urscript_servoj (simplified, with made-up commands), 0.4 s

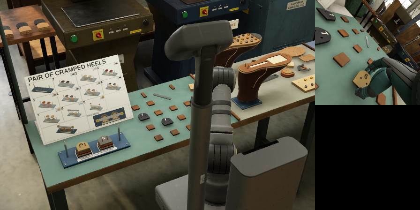R joints 32 41 2 93 51 22 -75, 550 -206 20, -1 0 -100, 100 2 -1, 52, tips 13 8 104, 18 73 106, 3 73 105. Torso joints 522. Base. Camera -726 586 1133, 74 -34 -59, -43 -90 -2
servoj([0.5509, 0.7155, 0.0383, 1.6161, 0.8850, 0.3813, -1.3063])
rq_move(90)
set_thumb([0.013, 0.008, 0.104])
set_index([0.018, 0.073, 0.106])
set_middle([0.003, 0.073, 0.105])
set_torso([0.522])
set_base([0.000, 0.000, 0.0000])

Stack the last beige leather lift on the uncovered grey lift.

servoj([0.5572, 0.7204, 0.0465, 1.6185, 0.8909, 0.3732, -1.3168])
rq_move(84)
set_index([0.018, 0.070, 0.105])
set_middle([0.003, 0.071, 0.105])
set_base([0.000, 0.000, 0.0001])
